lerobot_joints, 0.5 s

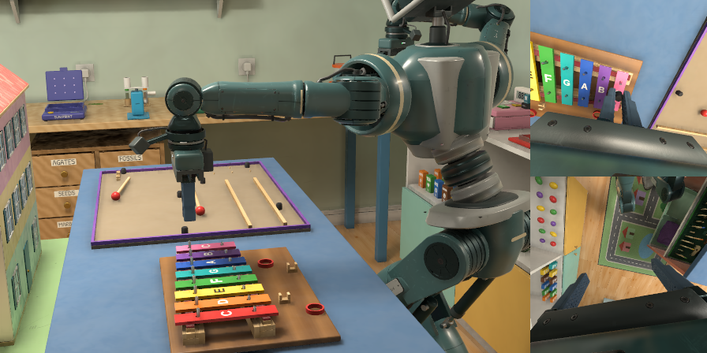R joints 138 59 -110 120 -59 97 -121, 339 -241 228, 0 0 -100, 0 100 0, 110. L joints 79 132 -80 79 -82 92 8, 34 720 112, 1 0 -100, 87 -50 1, 13. Torso joints 248. Base. Camera -964 1407 505, 73 -63 -26, -66 -75 -2
{"right_j1.pos": 138.2, "right_j2.pos": 59.3, "right_j3.pos": -110.3, "right_j4.pos": 120.5, "right_j5.pos": -58.7, "right_j6.pos": 97.2, "right_j7.pos": -121.2, "right_grip.pos": 100, "left_j1.pos": 78.6, "left_j2.pos": 132.0, "left_j3.pos": -80.4, "left_j4.pos": 79.4, "left_j5.pos": -82.1, "left_j6.pos": 92.1, "left_j7.pos": 8.4, "left_grip.pos": 12, "t1.pos": 248.2, "forward.pos": 0.0, "left.pos": 0.0, "turn_left.pos": 0.0}

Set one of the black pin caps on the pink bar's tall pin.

{"right_j1.pos": 138.2, "right_j2.pos": 59.3, "right_j3.pos": -110.3, "right_j4.pos": 120.5, "right_j5.pos": -58.7, "right_j6.pos": 97.2, "right_j7.pos": -121.2, "right_grip.pos": 100, "left_j1.pos": 80.1, "left_j2.pos": 131.8, "left_j3.pos": -84.5, "left_j4.pos": 79.8, "left_j5.pos": -82.6, "left_j6.pos": 88.8, "left_j7.pos": 7.9, "left_grip.pos": 0, "t1.pos": 248.2, "forward.pos": 0.0, "left.pos": 0.0, "turn_left.pos": 0.0}
